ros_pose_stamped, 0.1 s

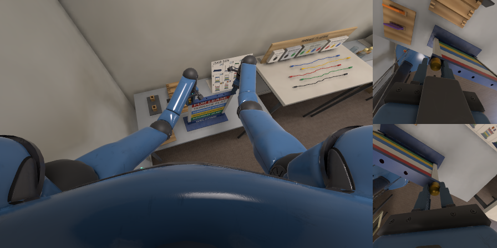R 670 -356 349, -1 0 -100, 81 -58 -1, 26. L 584 -38 350, 0 0 -100, 49 -87 0, 37. Base. Camera 91 -2 1039, 43 -1 -90, -3 -100 0
right_pose: {position: {x: 0.6702, y: -0.3564, z: 0.3489}, orientation: {x: -0.890, y: -0.457, z: 0.002, w: 0.002}}
right_gripper: {position: 0.0262}
left_pose: {position: {x: 0.5843, y: -0.0380, z: 0.3500}, orientation: {x: 0.968, y: 0.251, z: -0.001, w: 0.002}}
left_gripper: {position: 0.0372}
base: {forward: 0.0000, left: 0.0000, turn_left: 0.000}

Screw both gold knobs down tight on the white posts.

right_pose: {position: {x: 0.6713, y: -0.3565, z: 0.3494}, orientation: {x: -0.890, y: -0.457, z: 0.001, w: 0.000}}
right_gripper: {position: 0.0000}
left_pose: {position: {x: 0.5856, y: -0.0382, z: 0.3497}, orientation: {x: 0.876, y: 0.482, z: -0.001, w: 0.002}}
